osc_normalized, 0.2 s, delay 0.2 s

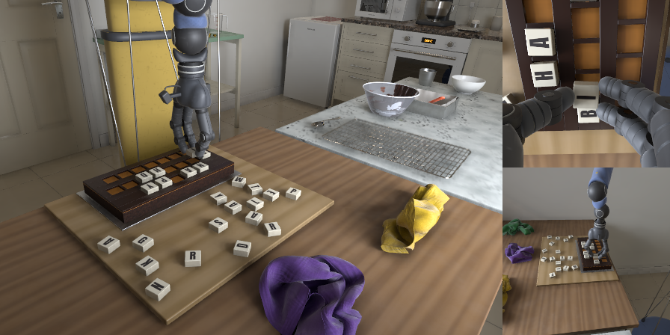R 576 -203 84, 1 0 -100, -100 -8 -1, 24, tips 0 -24 177, 15 22 179, -15 22 178. Base. Camera 1334 -627 475, -69 56 -46, 61 79 4

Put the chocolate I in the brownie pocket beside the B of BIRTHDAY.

[0.002, -0.001, -0.001, -0.006, -0.001, 0.007, 0.88, 0.000, 0.000, 0.000, 0.000, 0.000, 0.000, 0.000, 0.000, 0.000, 0.000, 0.000, 0.000]
